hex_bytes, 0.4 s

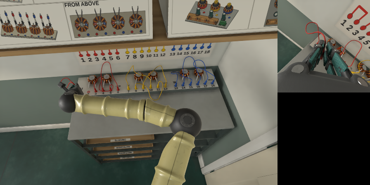R -366 754 521, -24 63 74, 89 -16 42, 10. Base. Camera 965, -2 84 54, 100 3 0

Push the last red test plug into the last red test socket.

7C0813870583C5E9D4F08800800800
